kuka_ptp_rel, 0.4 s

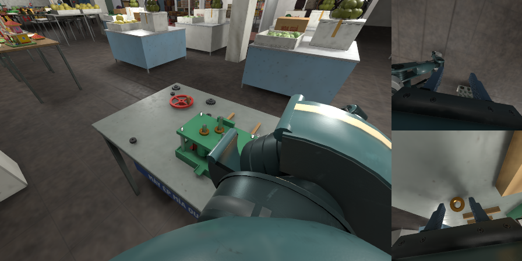R joints 128 142 -93 57 -92 85 -79, 4 -750 830, 57 -6 -82, 11 99 0, 56. L joints 90 88 -61 124 107 -115 -49, 299 381 1077, 0 1 -100, 100 2 0, 60. Torso joints 372. Base. Head -54 41. Camera 78 -69 1308, 44 -61 -66, -81 -58 0

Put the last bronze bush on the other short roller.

R: PTP_REL {A1 0.43, A2 -0.13, A3 -0.59, A4 -0.47, A5 -0.07, A6 -0.46, A7 -0.30}
